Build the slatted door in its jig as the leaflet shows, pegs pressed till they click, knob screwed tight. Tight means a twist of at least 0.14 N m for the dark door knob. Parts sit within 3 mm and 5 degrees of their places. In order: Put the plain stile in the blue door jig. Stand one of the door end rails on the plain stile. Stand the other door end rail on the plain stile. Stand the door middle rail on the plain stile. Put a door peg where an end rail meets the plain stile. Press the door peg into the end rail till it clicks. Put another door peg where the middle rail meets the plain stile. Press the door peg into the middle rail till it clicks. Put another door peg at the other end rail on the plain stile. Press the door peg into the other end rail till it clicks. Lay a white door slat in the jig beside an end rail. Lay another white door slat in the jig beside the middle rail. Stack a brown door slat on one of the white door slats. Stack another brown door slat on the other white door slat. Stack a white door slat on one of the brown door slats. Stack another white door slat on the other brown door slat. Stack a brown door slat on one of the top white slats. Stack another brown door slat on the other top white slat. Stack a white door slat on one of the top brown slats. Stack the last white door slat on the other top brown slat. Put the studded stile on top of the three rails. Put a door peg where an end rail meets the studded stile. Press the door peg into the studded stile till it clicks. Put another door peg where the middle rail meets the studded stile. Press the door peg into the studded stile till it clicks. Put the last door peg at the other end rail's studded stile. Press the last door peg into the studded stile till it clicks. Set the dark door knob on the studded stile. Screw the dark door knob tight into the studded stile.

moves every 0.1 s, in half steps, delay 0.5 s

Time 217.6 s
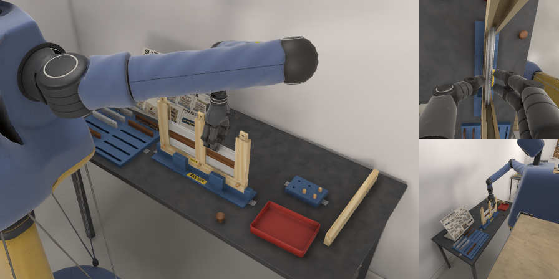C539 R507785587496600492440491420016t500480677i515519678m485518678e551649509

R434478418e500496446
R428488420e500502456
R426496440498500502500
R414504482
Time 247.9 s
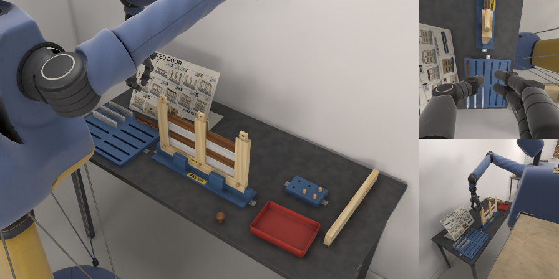C539 R428758644496600493439492421016t500480677i515519679m485519678e509629595

R412572572
R412572572
R414572572e406564556
R416576568e406566550
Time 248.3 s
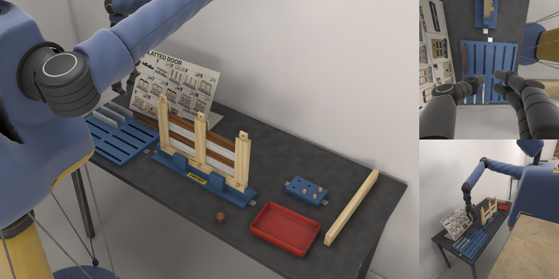C539 R410774658496600492439491421016t500480677i515519679m485519678e492642613

R422580564502500500500e404570544
R440584550e422570530
R462580534e444564518
R484568514e470554508
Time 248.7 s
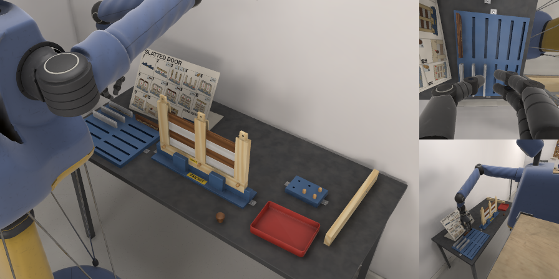C539 R394787671495600492440491421016t500480677i515519679m485519678e478652623

R500540506
R504524498
hold
hold
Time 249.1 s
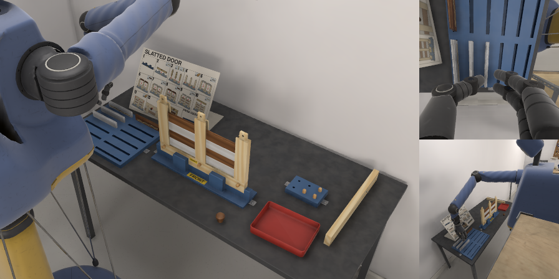C539 R377806685495600492440490421016t500480677i515519679m485519678e455669633

hold
hold
hold
hold
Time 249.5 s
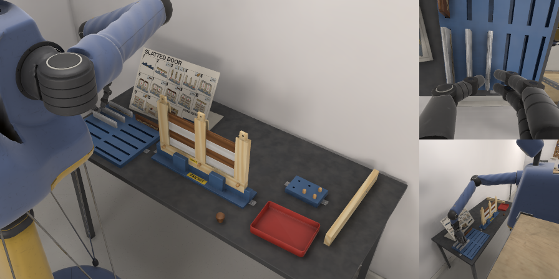C539 R375814686495600492440491421016t500480677i515519679m485519678e453673634

R502498498
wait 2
R500498498
hold
R500506496
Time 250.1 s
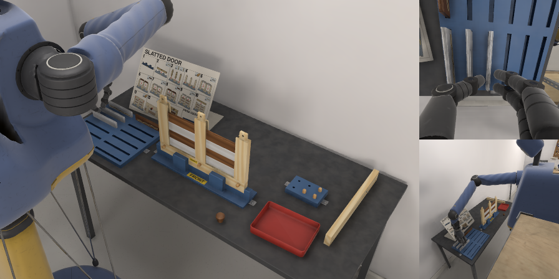C539 R376814686495600493440491421016t500480677i515519679m485519678e454673634

R498522494
R498536494500500502500
R498542496e502556494
R498540496e506562490
R498530496e500546494
R500518498t500506500i500494500m500494500e494522500
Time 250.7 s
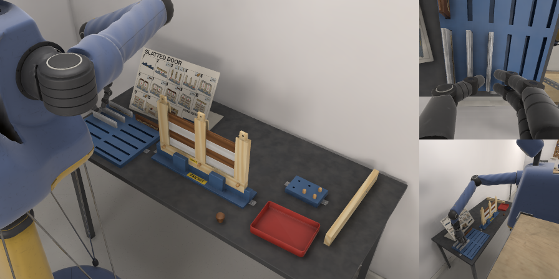C539 R376815686495600493440491421016t500480677i515519679m485519678e454673634

Re496510500
Rt500506500i500494500m500494500
Ri500493499m500494499
Rt500504498i500497498m500497498
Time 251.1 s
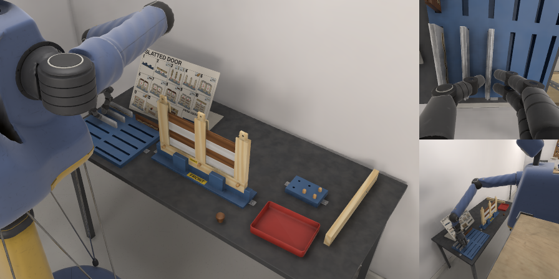C539 R376824685494600493440490421016t500480677i515519679m485519678e454685632

Rt500509496i500493497m500493497
Rt500515493i500490496m500490496
Rt500516493i500489496m500489496
Ri500489495
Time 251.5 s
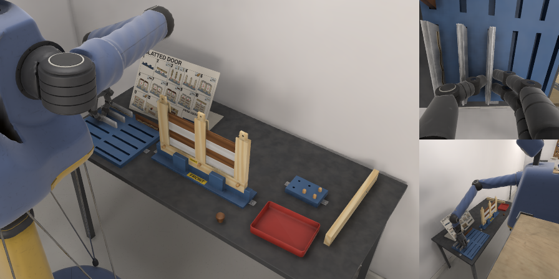C539 R376826685494600493440491421007t500484677i515514679m485514679e454685632

hold
hold
R500474498
R500446498
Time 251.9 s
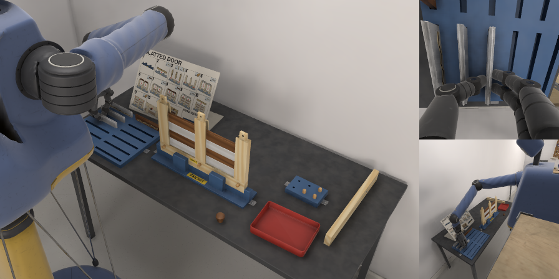C539 R376826685494600493440491421005t500485677i515513678m485513678e454685632

R502416496
R506402490
R524396472498500500500
R546402450e570432478
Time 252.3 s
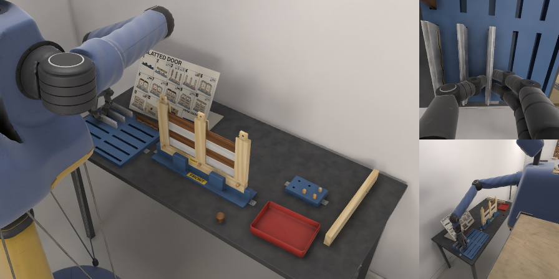C539 R376825685494600493440491421005t500486676i515513678m485513678e455684632

R564412432498502500500e590436464
R574420422496502500500e596444454
R578424418496502500500e600450446
R578428418496502500500e594450442
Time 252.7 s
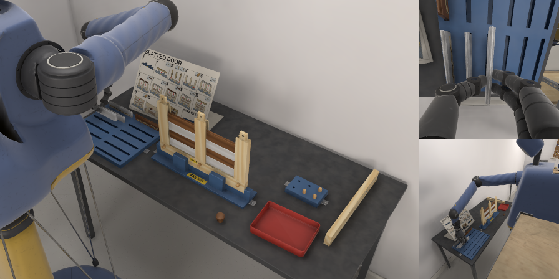C539 R377811685494600494440491421005t500486676i515513678m485513678e459676632

R576426420496502500500e590448438
R574422422496502500500e590444432
R574424422496502500500e584444428
R574424420494502500500e580446424
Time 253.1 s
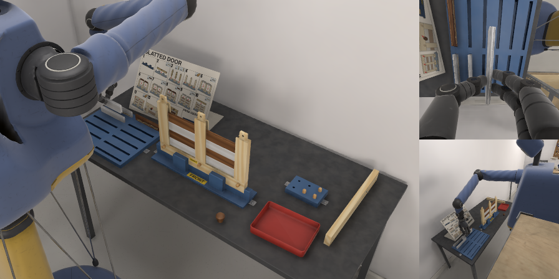C539 R391790670494600493439491422005t500486676i515513678m485513678e482659622

R574424422494502500500e576448420
R576426422e576448412
R578428422496502500500e574450404
R582428424e572448396
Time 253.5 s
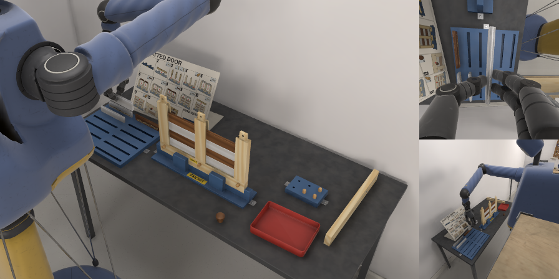C539 R405777656494600493438491422005t500486676i515513678m485513678e496650611

R586430428
R590434432498498498500
R594436436498496498500
R600440442500496498500e552458376
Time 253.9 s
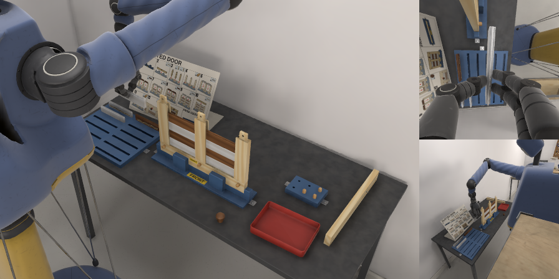C539 R423760638493599492436489424005t500486676i515513678m485513678e517636589

R602450450500496496500e546468382
R596464456500496496500e538480392
R574492468500496496500e524484422
R552518478500496496500e512482452
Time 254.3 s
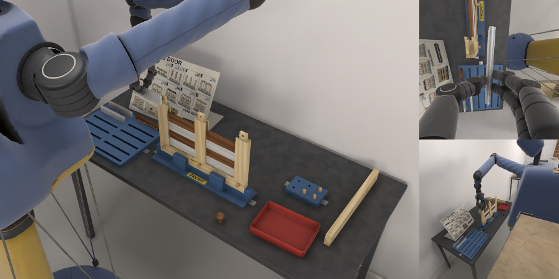C539 R442746623494599492437490423005t500486676i515513678m485513678e530627565

R526532490e504492484
R508528498
R498518500
hold
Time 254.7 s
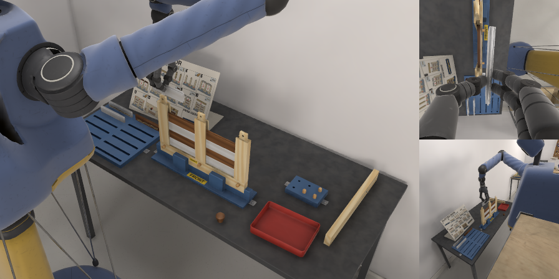C539 R463737613495600493439492422005t500486676i515513678m485513678e538621543

hold
hold
hold
hold
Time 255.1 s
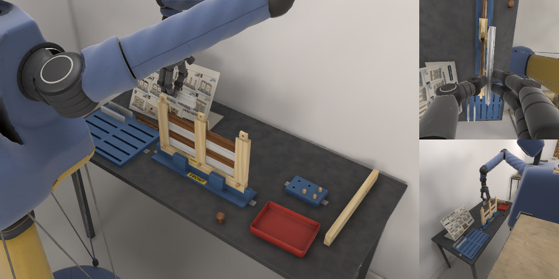C539 R468742612496600493440492421005t500486676i515513678m485513678e538620542

R494498502
R492498502
hold
R496496500
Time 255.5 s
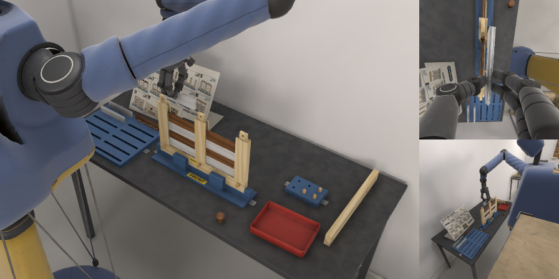C539 R468743611497600493440492421005t500486676i515513678m485513678e538620542

hold
hold
R506504510
R514514520496500498500e490490518
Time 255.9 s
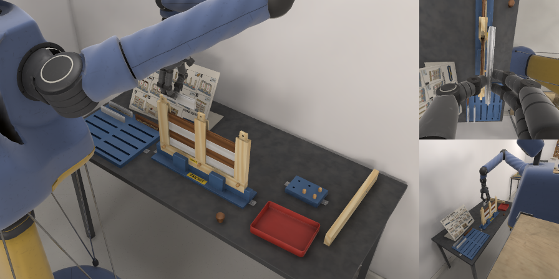C539 R467743612497600493440492421005t500486676i515513678m485513678e538620543

R512528520494500496500e480480536
R502534512496500494500e482490538
R496536504498500496500e494510526
R496530498498500496500
R498522498
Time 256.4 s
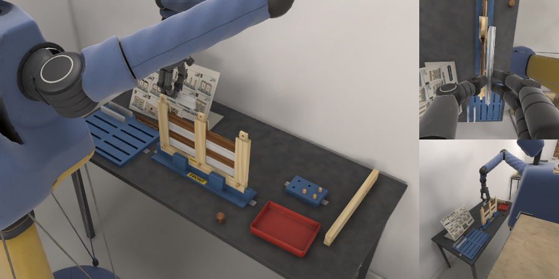C539 R469744613497600493440492421005t500486676i515513678m485513678e537620545

R498514500
R496508502
R494508502502500500500
R494508500504500504500
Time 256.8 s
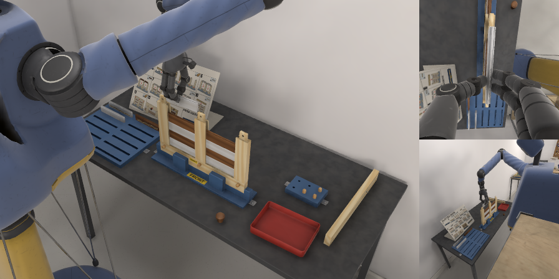C539 R470751615499599489440491421005t500486676i515513678m485513678e535619551

R498506498506500508500
R500502498
hold
hold
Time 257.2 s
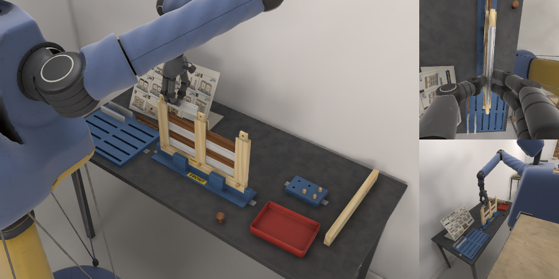C539 R470755615500599489439491421005t500486676i515513678m485513678e534621553

hold
R498512498502500502500
R500526496
R500530496
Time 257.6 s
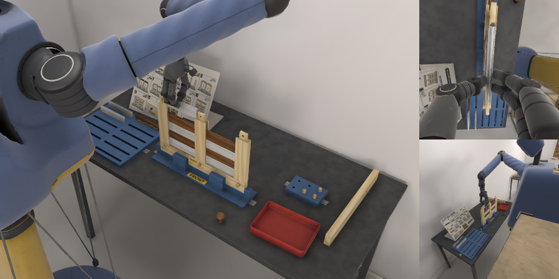C539 R470757615497600492440491421005t500486676i515513678m485513678e537624550

R498524500
R496518500
R496514500e502512502
R496508500e502508500
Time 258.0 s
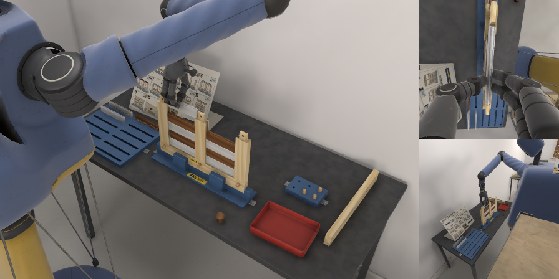C539 R470759615496600492440491421005t500486676i515513678m485513678e538626549

Re502500496
hold
hold
hold
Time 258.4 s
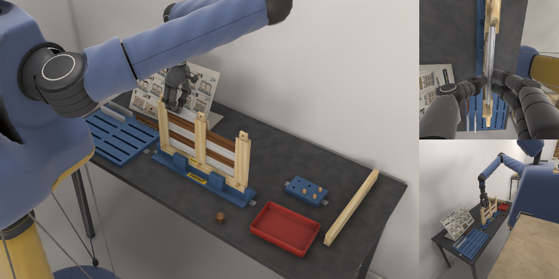C539 R470763615495600492440491421005t500486676i515513678m485513678e538629550

hold
Rt500508497i500495498m500494498
Rt500499500i500499500m500499500
R496498498t500498500i500501500m500501500
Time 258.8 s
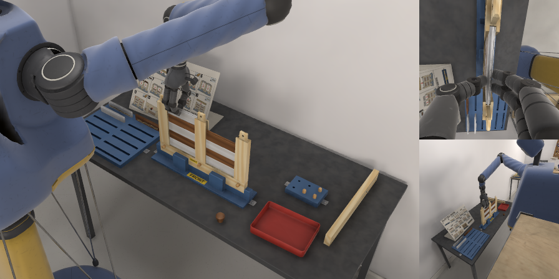C539 R470765615495600493440491421005t500486676i515513678m485513678e538629550

Rt500497500i500503500m500503500
Rt500497500i500504500m500504500
Rt500497500i500504500m500504500
Ri500503500m500503500
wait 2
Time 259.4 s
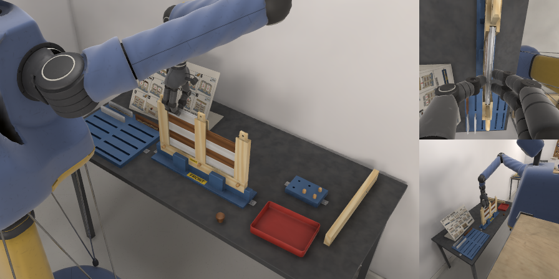C539 R470765615495600493440491421008t500483677i515514678m485514678e538629550

hold
R498484500
R498460500
R496430500
R494406500
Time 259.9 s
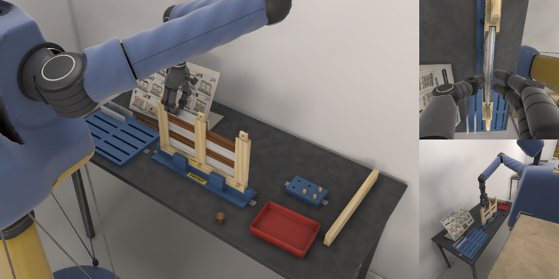C539 R470765615495600493440491421016t500480677i515518678m485518678e538629550

R484406510e490444482
R470424524e480450510
R444456550498500502500e468472554
R420486572496500502500e456492594
R404512584e448514618
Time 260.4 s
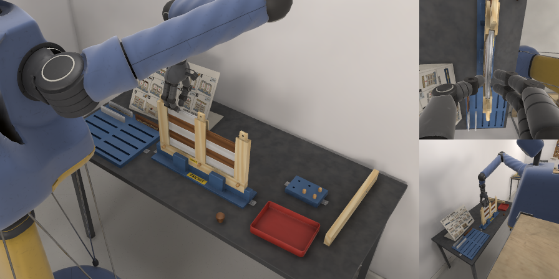C539 R470758615496600493440491421016t500480677i515519678m485519678e538625548

R402528588498500502500e446526618
R404540584e444536612
R408550580e442544608
R410560576e440552604
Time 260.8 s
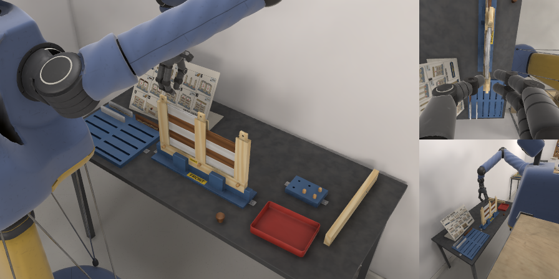C539 R462742622495600493440491421016t500480677i515519678m485519678e530614557

R412566576e438556598
R416572576e434562594
R418576574504500500500e432566588
R418576572e430566582
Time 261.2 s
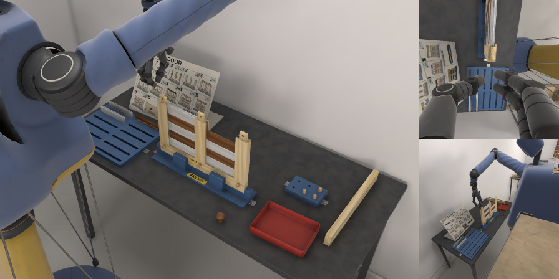C539 R445747638494599490440489421016t500480677i515519678m485519678e521618576

R418578572
R420576572504500498500
R420578574
R418576574e412568564
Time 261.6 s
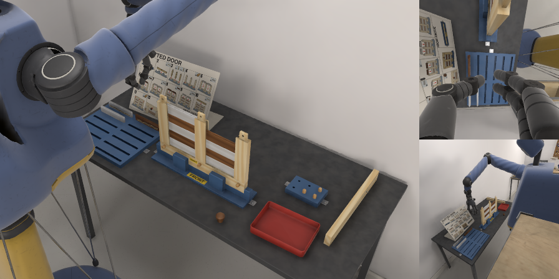C539 R425763656494599490440488421016t500480677i515519678m485519678e502632602

R418574574e410566558
R420574574506500500500e406564552
R422580572
R436582562
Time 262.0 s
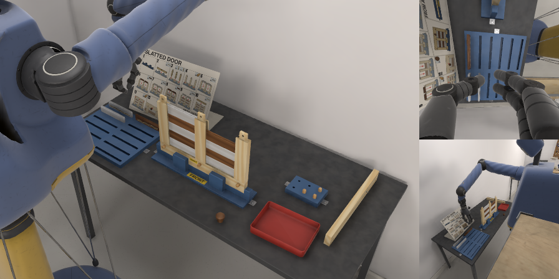C539 R410777669494599490440489421016t500480677i515519678m485519678e490642615

R454584544504500498500
R474570526
R490552510
R502530502
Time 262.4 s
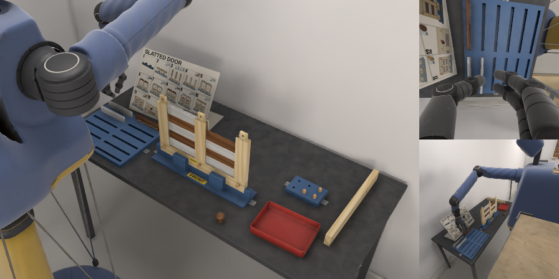C539 R391795686494599491440490421016t500480677i515519678m485519678e464659630

hold
hold
hold
hold
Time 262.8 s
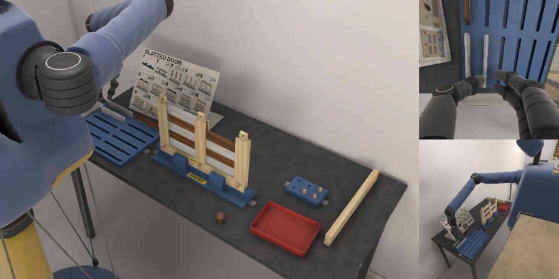C539 R382810694495600492440490421016t500480677i515519678m485519678e453669634

hold
R500498498
R502498496
R502498496
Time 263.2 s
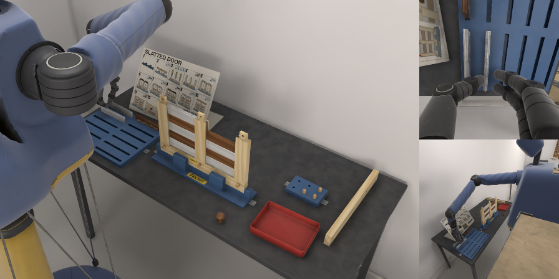C539 R382814695495600493440491420016t500480677i515519678m485519678e453672634

hold
R500498498
hold
R500500498
R502512500e500522498
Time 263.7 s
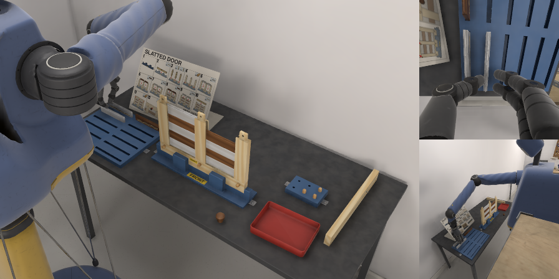C539 R383814695495600493440491420016t500480677i515519678m485519678e454672634

R504528500e504548494
R504540500500502500500e504556492
R502542498
R500534500
R498524500t500504500i500496500m500496500
R498512498t500506500i500495500m500494500
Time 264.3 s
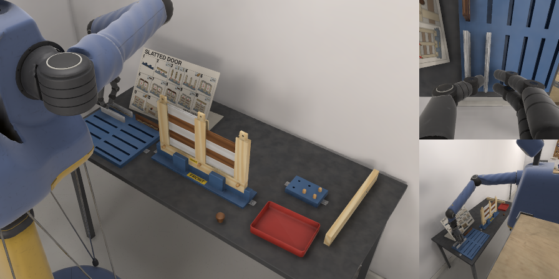C539 R383815695495600493440491420016t500480677i515519678m485519678e454673634

Ri500495500
Rt500506500i500494500m500494500
Rt500501500i500498500m500499500
Rt500506497i500496498m500495498
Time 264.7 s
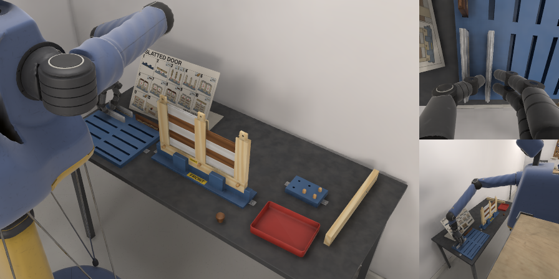C539 R384824695495600493439491421016t500480677i515519678m485519678e453682633

Rt500512494i500492496m500491496
Rt500516492i500489495m500488494
Rt500515493
Rm500488495
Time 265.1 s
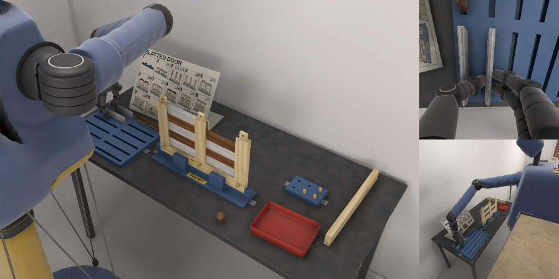C539 R384825695495600493439491421007t500485677i515514679m485514679e453684633

Ri500489496
hold
hold
R498472500
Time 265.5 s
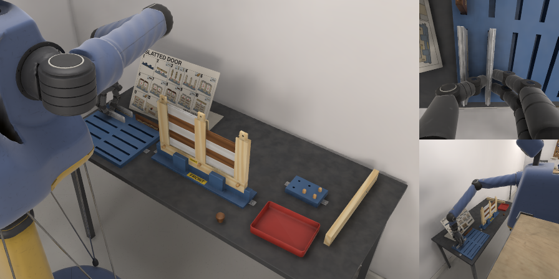C539 R384825695495600493439491421005t500486677i515513678m485513678e453684633

R498444498
R502414496
R510398490
R532392476e552424488
R556398458
R578408444
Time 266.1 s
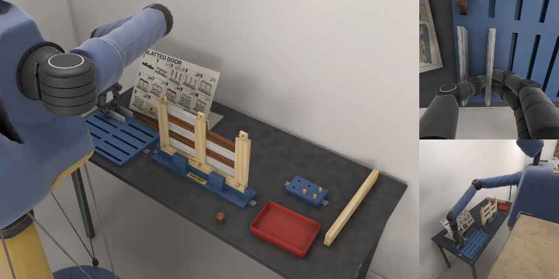C539 R384824695495600493439491421005t500486676i515513678m485513678e453683633

R588418434
R592426432498498500500
R594430432e594442440
R592428432e588440436
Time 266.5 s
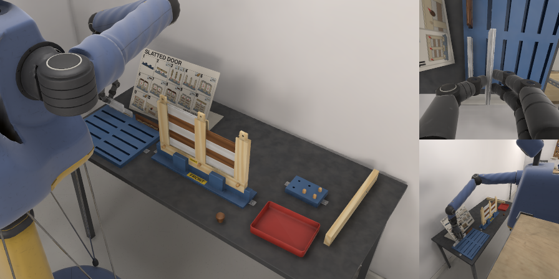C539 R388802692495600494439492421005t500486676i515513678m485513678e466665629

R590426434e586440430
R590424434e580442426
R590420436
R588422436498500498500
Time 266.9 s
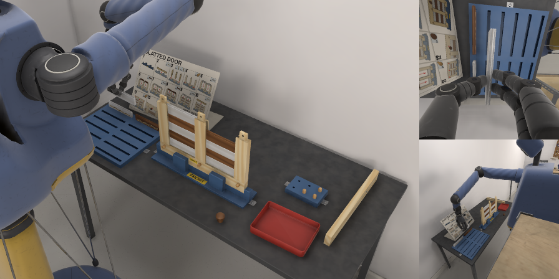C539 R404787681495600495440493421005t500486676i515513678m485513678e482655621

R588424434
R588426432e566446408
R588428430e566450400
R590436424e562456396
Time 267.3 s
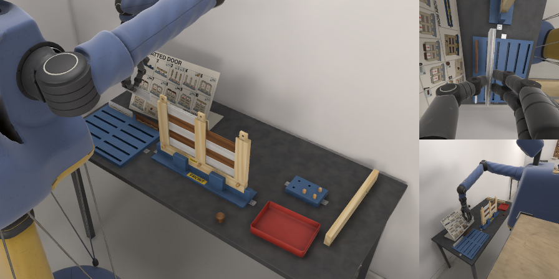C539 R425770665495600495440493420005t500486676i515513678m485513678e505639602

R590444418498498498500e560464390
R590452412e558470384
R588460408e556478380
R586464404e552486376
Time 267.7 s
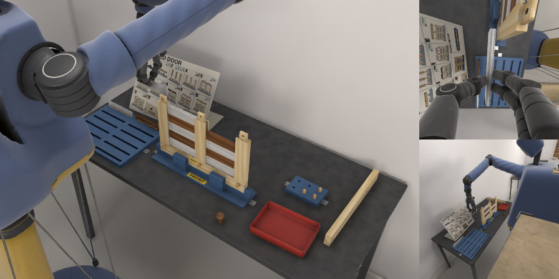C539 R444755652496600495440493420005t500486676i515513678m485513678e520627582

R584468402e548490370
R582470400e542494366
R580470398e536496364
R580472394e530502360
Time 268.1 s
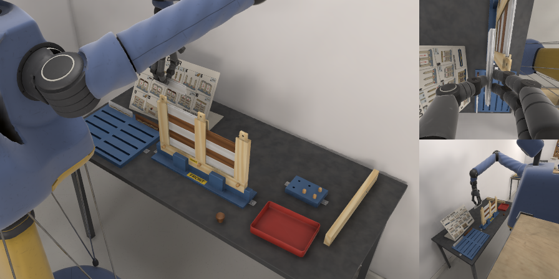C539 R463744635496600495441494420005t500486676i515513678m485513678e532620557

R578474394496502498500e526510360
R574484396e520518364
R570498402t500514494i500488495e514522372
R554522422e504508406
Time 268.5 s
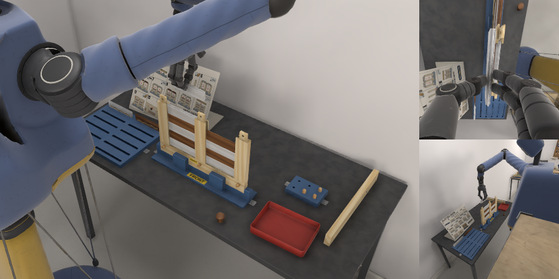C539 R481738615496600495441494420005t500486676i515513678m485513678e541618529

R536540446e500504446
R516544472e502510480
R506534490
R498518498
